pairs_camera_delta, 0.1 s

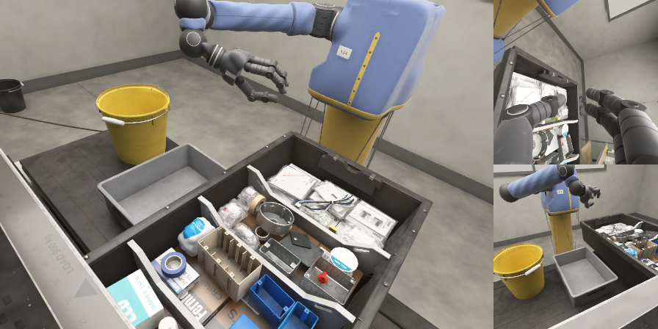R 85 -212 828, 87 44 21, 40 -40 -82, 34, tips 0 -29 176, 15 27 178, -15 27 178. Camera 769, 10 -77 -62

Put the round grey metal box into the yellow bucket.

position x=+2 y=+17 z=-13 rotation rx=+1.7 ry=-5.6 rz=+8.0 grip=+1 thumb thumb_x=+0 thumb_y=+0 thumb_z=+0 index index_x=+0 index_y=+0 index_z=+0 middle middle_x=+0 middle_y=+0 middle_z=+0
